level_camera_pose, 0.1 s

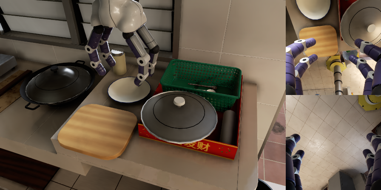R 227 313 -842, 0 100 -1, -32 0 95, 202, tips 29 -117 235, 29 116 235, -29 116 235, -29 -116 235. L -78 398 640, 1 100 2, 89 0 -46, 119, tips 29 78 235, 29 -67 235, -29 -67 235, -29 67 235. Camera 1553, -3 62 78, 100 4 0
R557578040500600499468500595202t500500500i500500500m500500500r500500500 L480600410501600502589500454119t500500500i500500500m500500500r500500500

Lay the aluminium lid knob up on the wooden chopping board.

R557578040500600500468500595202 L493604408503600503588498453108t500490500i500504500m500504500r500496500
